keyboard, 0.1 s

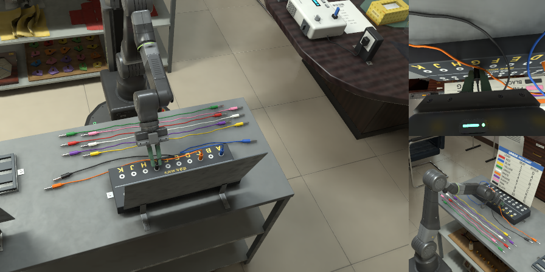R -36 1157 748, 23 72 -66, 94 0 33, 14. Base. Camera 1232, 9 79 60, 99 -12 0

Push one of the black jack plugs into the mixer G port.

> d1 z15
